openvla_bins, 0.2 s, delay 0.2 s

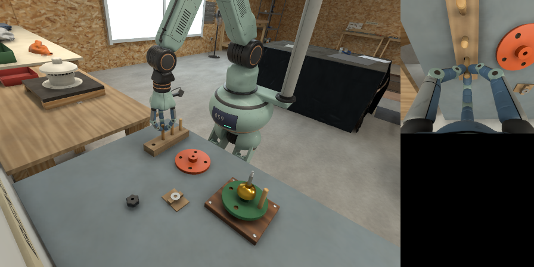R -143 -26 790, -8 83 55, 31 54 -78, 6, tips 0 -11 145, 9 5 145, -10 6 145. Base. Camera 1312, 9 -83 -55

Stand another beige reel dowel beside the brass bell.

143 116 99 128 124 126 33 128 128 128 128 128 128 128 128 128 128 128 128
